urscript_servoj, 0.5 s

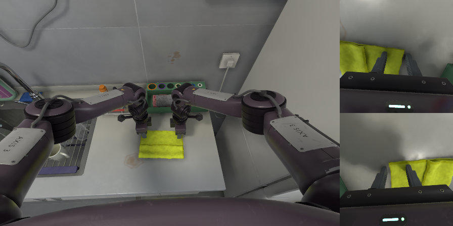R joints 65 7 -103 49 -63 -7 42, 512 -68 14, -4 0 -100, -100 -1 4, 42. L joints 65 12 -102 48 -63 -6 38, 524 109 14, -4 0 -100, 100 1 -4, 42. Torso joints 868. Base. Camera 128 -3 767, 56 -3 -83, -5 -100 0
servoj([1.1276, 0.1284, -1.7942, 0.8501, -1.0990, -0.1298, 0.7311]) # right
rq_move(158) # right
servoj([1.1294, 0.2031, -1.7755, 0.8450, -1.0960, -0.1096, 0.6622]) # left
rq_move(158) # left
set_torso([0.868])
set_base([0.000, 0.000, 0.0000])

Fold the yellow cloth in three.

servoj([1.1236, 0.1377, -1.7905, 0.8694, -1.1062, -0.1330, 0.7392]) # right
rq_move(163) # right
servoj([1.1272, 0.2069, -1.7736, 0.8620, -1.1079, -0.1175, 0.6743]) # left
rq_move(167) # left
set_base([0.000, 0.000, 0.0002])
